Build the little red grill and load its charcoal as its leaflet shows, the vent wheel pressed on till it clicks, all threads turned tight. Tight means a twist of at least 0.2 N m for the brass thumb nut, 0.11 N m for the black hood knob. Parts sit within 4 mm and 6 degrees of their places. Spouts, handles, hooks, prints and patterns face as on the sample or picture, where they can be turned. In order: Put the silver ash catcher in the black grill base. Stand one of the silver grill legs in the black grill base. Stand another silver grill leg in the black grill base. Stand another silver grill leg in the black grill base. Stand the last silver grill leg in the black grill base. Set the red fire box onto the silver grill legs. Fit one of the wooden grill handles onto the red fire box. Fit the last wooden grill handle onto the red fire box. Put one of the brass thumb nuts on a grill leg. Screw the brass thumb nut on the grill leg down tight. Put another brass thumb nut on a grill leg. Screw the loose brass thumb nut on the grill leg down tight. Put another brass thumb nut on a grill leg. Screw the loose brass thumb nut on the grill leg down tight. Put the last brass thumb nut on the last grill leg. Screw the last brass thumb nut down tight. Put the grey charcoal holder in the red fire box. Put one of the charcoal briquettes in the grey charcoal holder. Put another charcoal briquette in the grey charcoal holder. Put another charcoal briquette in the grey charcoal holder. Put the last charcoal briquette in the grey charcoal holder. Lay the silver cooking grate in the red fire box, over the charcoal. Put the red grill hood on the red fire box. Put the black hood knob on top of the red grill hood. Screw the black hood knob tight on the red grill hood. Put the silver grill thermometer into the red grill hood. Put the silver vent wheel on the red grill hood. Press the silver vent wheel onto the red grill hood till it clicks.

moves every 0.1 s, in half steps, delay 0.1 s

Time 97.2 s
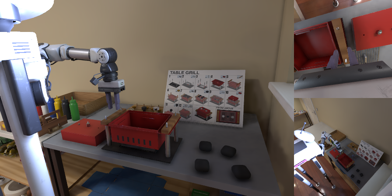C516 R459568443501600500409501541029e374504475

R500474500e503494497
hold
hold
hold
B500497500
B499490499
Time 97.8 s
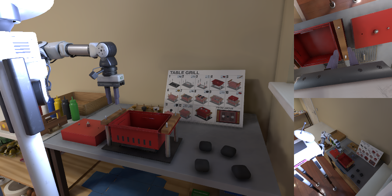C516 R459563443501600500409501541029e374503474

B499480498
B498472498
B499469498
B499473498
B499482499
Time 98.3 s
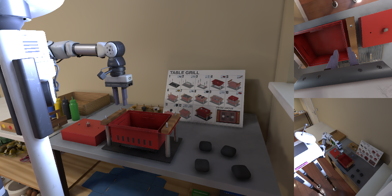C516 R471564437501600500409501542029e386503469

hold
R497500501500500500500
hold
hold
hold
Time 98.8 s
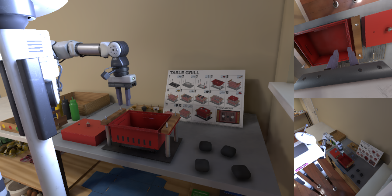C516 R472564436501600500409501542029e388502468

hold
hold
R505504517498494499504
R512510536497486501500
R522518563495478502500
R528522580495472502500
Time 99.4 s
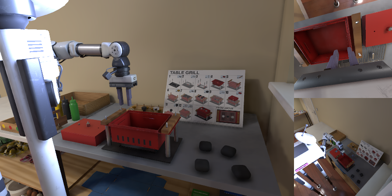C516 R474564439501600499407501538031e387503468

R532526595493468502500
R532526599493464502500
R533528602493464502500
R535526602494464500500
R535526602492464499500e528534517
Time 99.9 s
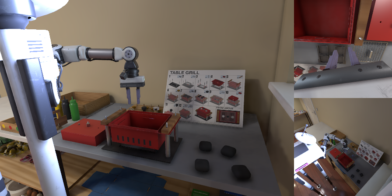C516 R482571462500600492401501511033e392507471

R535526602492464499500
R538528601492464499500
R538526601494464498500
R538528601494462498500
R538528601495462496500
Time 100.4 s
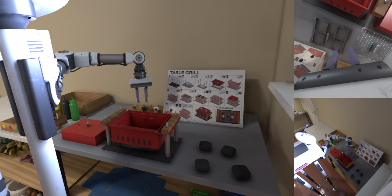C516 R492578490504599485403501477033e404516475

R542530600493464495500
R545532599493464495500
R551534595493464495500
R552536591495466496500
R554538579497474497500
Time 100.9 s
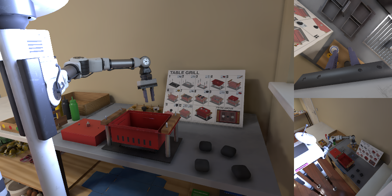C516 R503586515513597481415500447033e423525477

R553538566499484497500
R544530544
R531522526
R517510512
hold
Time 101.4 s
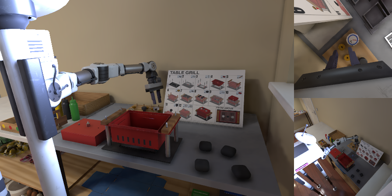C516 R513593527515597481421500439033e441531473

hold
hold
hold
R501514498
R501530498
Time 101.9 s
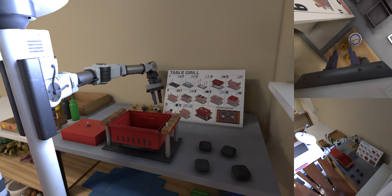C516 R514593527516597481421501439033e442532473

R501544498
R500548500
R500542500
R500528500503502499500
R500514500
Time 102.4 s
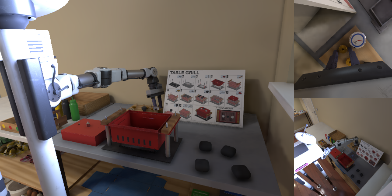C516 R514603527516597481421501439033e443537473

R500504500500500500500
R500500500
R501500498500500500467
R500500500
hold
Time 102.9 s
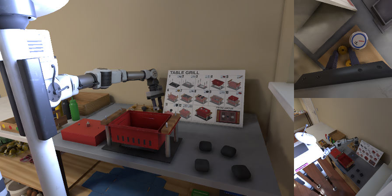C516 R514605527516597482420502440033e443537473

hold
hold
hold
R500480500
R498456499
R491426495
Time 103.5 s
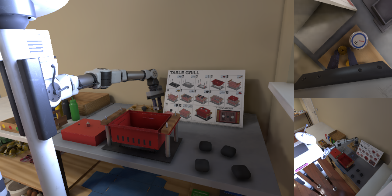C516 R514604527516597482420502440026e442537473

R480412484
R466412464500502500500
R458422440500506500500
R467438416498508499500
R482452398497510501500
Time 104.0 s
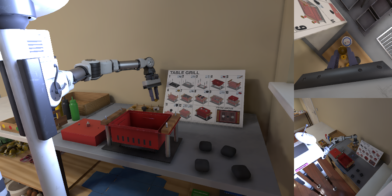C516 R508584521516597482419502441026e427525476

R496464388497510501500
R504470384498510499500
R510474384498508499500
R513476383498508499500
R515478384498508499500e491482497
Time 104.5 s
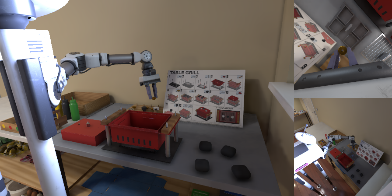C516 R506575493514597481415502447026e412516476

R513478383497510501500e495484496
R513478383497510501500e501482496
R513478383498508499500e506480496
R513478383500508500500e512478496
R512476385500508500500
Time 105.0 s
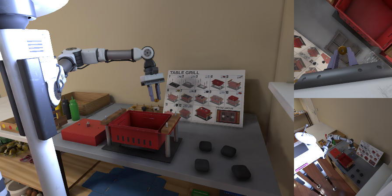C516 R508569464512597479411501454026e411511475

R512476385498510499500
R512478385498508499500
R513478383498508499500
R513478383500508500500
R512478385499510502500
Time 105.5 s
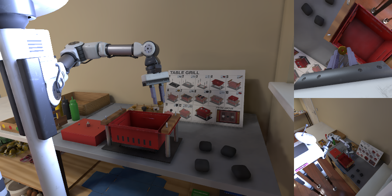C516 R511563432511597478408501461026e420503472

R512480385497510501500
R512484392498508499500e559484485
R510490403498506499500
R507498428500504500500
R504504455500504500500
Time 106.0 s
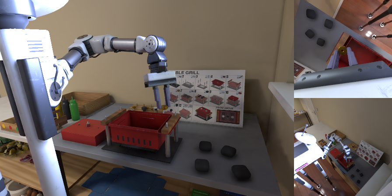C516 R513559406508597477406500467026e434498468

R501506479
hold
hold
hold
hold
R502518501
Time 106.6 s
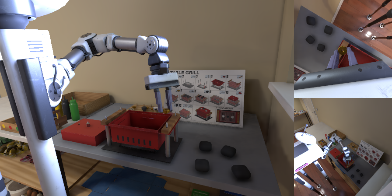C516 R513560402508597477405500468026e435497468

R504536501
R502546501
R502540501
R500532500
R500524500
